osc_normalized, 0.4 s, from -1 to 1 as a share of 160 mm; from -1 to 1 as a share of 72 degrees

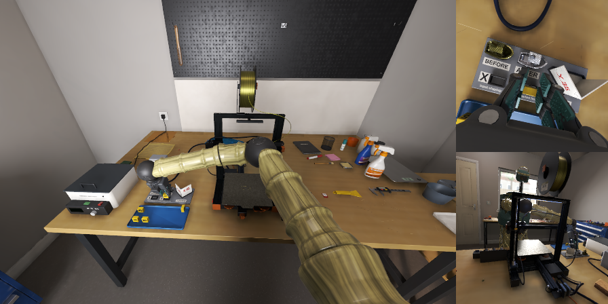R 858 81 57, 37 -15 -92, -37 -93 0, 25. Base. Camera 136 -29 696, 81 -28 -52, -32 -95 0

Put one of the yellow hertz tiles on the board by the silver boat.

[0.002, 0.001, -0.062, 0.000, 0.000, 0.000, 0.68, 0.000, 0.000, 0.000]
